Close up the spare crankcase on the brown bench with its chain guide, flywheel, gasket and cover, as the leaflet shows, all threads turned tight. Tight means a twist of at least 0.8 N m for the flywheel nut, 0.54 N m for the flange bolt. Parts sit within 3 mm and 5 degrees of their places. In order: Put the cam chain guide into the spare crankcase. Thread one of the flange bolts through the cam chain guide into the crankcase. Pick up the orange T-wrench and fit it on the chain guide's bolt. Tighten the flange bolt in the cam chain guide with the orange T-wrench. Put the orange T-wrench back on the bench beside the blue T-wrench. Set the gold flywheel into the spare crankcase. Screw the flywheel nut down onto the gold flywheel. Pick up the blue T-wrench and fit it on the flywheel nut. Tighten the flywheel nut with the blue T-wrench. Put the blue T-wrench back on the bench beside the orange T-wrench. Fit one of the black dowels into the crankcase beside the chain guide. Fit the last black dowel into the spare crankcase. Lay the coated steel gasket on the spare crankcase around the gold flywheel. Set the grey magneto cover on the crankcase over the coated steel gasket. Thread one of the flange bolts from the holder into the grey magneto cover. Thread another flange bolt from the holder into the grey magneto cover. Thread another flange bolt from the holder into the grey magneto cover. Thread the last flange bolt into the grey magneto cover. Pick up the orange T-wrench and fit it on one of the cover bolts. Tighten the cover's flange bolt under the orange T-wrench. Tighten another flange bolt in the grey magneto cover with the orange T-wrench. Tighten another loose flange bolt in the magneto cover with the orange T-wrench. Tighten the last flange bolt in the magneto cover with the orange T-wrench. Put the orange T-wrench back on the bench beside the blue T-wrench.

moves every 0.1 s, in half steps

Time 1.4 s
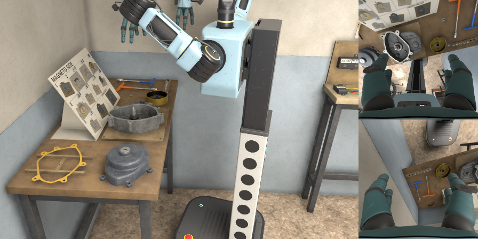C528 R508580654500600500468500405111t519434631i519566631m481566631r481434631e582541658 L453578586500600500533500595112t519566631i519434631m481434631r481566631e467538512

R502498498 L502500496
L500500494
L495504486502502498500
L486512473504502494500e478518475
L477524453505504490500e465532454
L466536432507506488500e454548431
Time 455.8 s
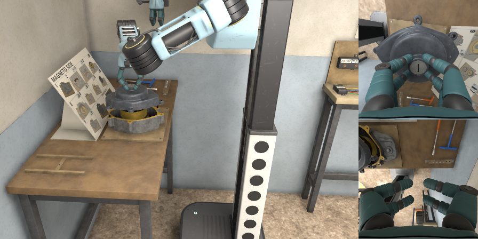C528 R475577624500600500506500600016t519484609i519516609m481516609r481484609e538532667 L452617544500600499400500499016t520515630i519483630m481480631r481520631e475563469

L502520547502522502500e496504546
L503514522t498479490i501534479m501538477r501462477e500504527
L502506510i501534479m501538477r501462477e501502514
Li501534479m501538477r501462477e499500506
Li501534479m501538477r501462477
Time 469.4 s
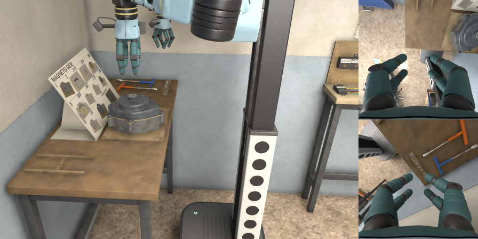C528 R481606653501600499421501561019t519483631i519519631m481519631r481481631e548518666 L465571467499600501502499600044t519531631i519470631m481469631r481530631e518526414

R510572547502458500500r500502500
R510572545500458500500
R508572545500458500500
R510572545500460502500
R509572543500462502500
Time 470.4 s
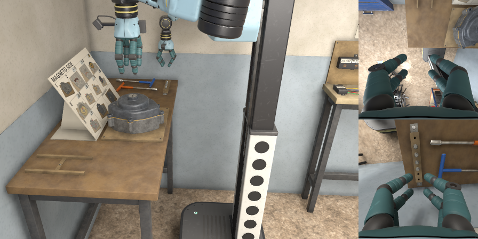C528 R483637670501600499401501513021t519482631i519519631m481519631r481482631e541531667 L465570464500600501506499600044t519531631i519470631m481469631r481530631e522525413

R506552517500482500500
R505548513
R503542512502492502500
R504538507
R503532503
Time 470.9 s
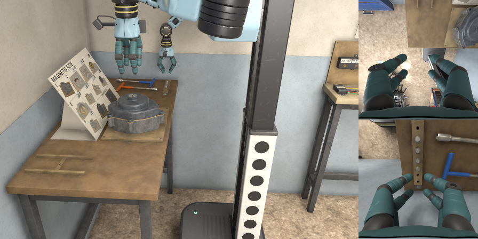C528 R484647673501600500400501505021t519482631i519519631m481519631r481482631e538538666 L465570464500600501506499600044t519531631i519470631m481469631r481530631e522525413

R502526502
R502520502
R502514500
R502508500
hold
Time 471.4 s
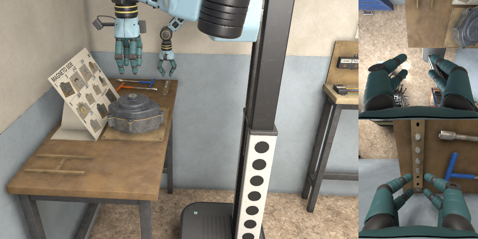C528 R484650673501600500400501505021t519482631i519519631m481519631r481482631e537541665 L465570464500600501506499600044t519531631i519470631m481469631r481530631e522525413

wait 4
L502502500
hold
hold
hold
R505520495500524500500
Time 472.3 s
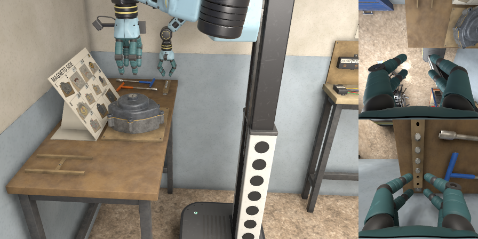C528 R484650673501600500400501506021t519482631i519519631m481519631r481482631e537541665 L465570464500600501506499600044t519531631i519470631m481469631r481530631e521525413

R510542492500546500500
R510552492500546500500
R509546494500532500500
R503532497
R504520499t500505500i500494500m500494500r500504500
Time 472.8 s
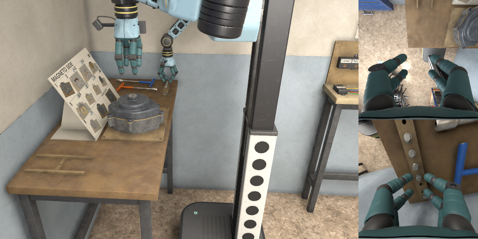C528 R485660672501600500405501530020t519482631i519519631m481519631r481482631e535547663 L465570464500600501506499600044t519531631i519470631m481469631r481530631e521525413

hold
Rt500505500i500494500m500494500r500504500
Rt500505500i500494500m500494500r500505500
Rt500505500i500494500m500494500
Rt500505500i500499500m500494500r500505500
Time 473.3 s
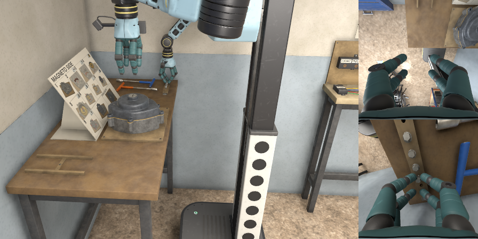C528 R485660672501600500405501530006t519489631i519512632m481510631r481488631e534548662 L465570464500600501506499600044t519531631i519470631m481469631r481530631e521525413

Rt500500499m500494499r500505500
Rt500499499i500500499
Rm500497500r500505500
Rt500501500i500497499m500499500r500501500
Rt500504499i500492497m500494497r500505497
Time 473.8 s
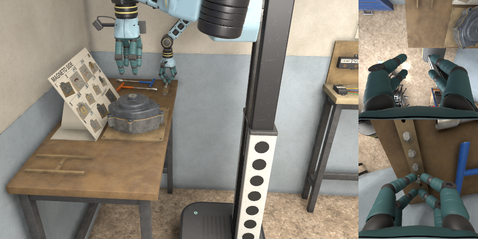C528 R485660672501600500405501530006t519489631i519512631m481506632r481492631e534548663 L465570464500600501506499600044t519531631i519470631m481469631r481530631e521525413

Ri500493498m500495497r500504498
Rr500504498
hold
R502500500i500497499 L502498500
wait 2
R502492500
